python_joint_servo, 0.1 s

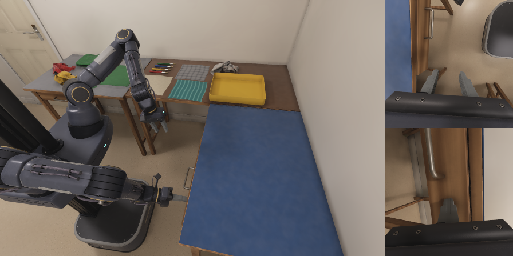R joints 2 92 -1 93 -1 -72 -107, 577 -75 734, 92 12 -36, 37 -2 93, 0. L joints 48 52 64 123 -89 60 -23, 426 185 925, 25 -6 -97, -97 3 -25, 44. Torso joints 574. Base. Camera 701 -415 1589, -13 68 -72, 99 14 -5
right.servo_j([0.031, 1.614, -0.012, 1.615, -0.025, -1.265, -1.863])
right.gripper.move(0.000)
left.servo_j([0.830, 0.909, 1.122, 2.147, -1.561, 1.052, -0.405])
left.gripper.move(0.044)
torso.move(0.574)
base.move(0.000, 0.000, 0.000)

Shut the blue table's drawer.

right.servo_j([0.033, 1.619, -0.015, 1.561, -0.016, -1.221, -1.859])
left.servo_j([0.829, 0.910, 1.123, 2.145, -1.559, 1.053, -0.406])
